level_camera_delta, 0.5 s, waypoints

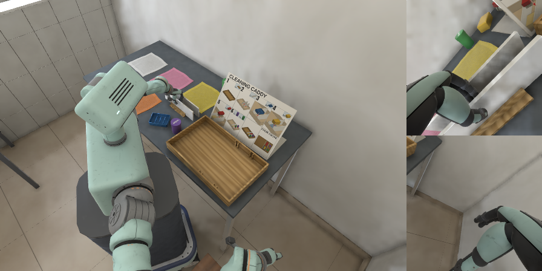R 189 855 162, 0 100 0, 95 0 32, 81, tips 13 -10 103, 18 89 104, 3 90 105. L -151 987 1048, 0 100 0, -73 0 -69, 16, tips 13 -26 104, 18 -54 105, 4 -55 105. Base. Camera 1858, 0 78 62, 100 0 0

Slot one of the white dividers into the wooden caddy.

R500500500 L500500500500500500491t500496500i500506501m500507501 B500500500
